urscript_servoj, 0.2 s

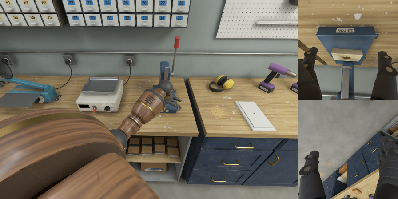R joints -7 143 119 -43 61 109, 435 -370 1300, 0 0 -100, 0 100 0, 126, tips 0 -75 145, 23 74 147, 0 74 147, -23 74 147. L joints 27 26 78 8 -80 -58, 669 514 992, 39 32 -86, -63 78 0, 126, tips 0 76 145, 23 -102 129, 0 -75 146, -23 -99 132. Torso joints 889. Camera 109 61 1622, 53 55 -64, 72 -69 0
servoj([-0.1255, 2.4952, 2.0742, -0.7562, 1.0567, 1.9109]) # right
rq_move(0) # right
set_thumb([0.000, -0.075, 0.145]) # right
set_index([0.023, 0.074, 0.147]) # right
set_middle([0.000, 0.074, 0.147]) # right
set_ring([-0.023, 0.074, 0.147]) # right
servoj([0.4713, 0.4557, 1.3543, 0.1331, -1.3998, -1.0058]) # left
rq_move(0) # left
set_thumb([0.000, 0.076, 0.145]) # left
set_index([0.023, -0.102, 0.129]) # left
set_middle([0.000, -0.075, 0.146]) # left
set_ring([-0.023, -0.099, 0.132]) # left
set_torso([0.889])

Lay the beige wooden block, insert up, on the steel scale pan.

servoj([-0.1284, 2.4975, 2.0721, -0.7539, 1.0554, 1.9088]) # right
servoj([0.5118, 0.4487, 1.2730, 0.1253, -1.3573, -1.0268]) # left
set_thumb([0.000, 0.075, 0.145]) # left
set_index([0.023, -0.103, 0.129]) # left
set_middle([0.000, -0.074, 0.146]) # left
set_ring([-0.023, -0.104, 0.128]) # left
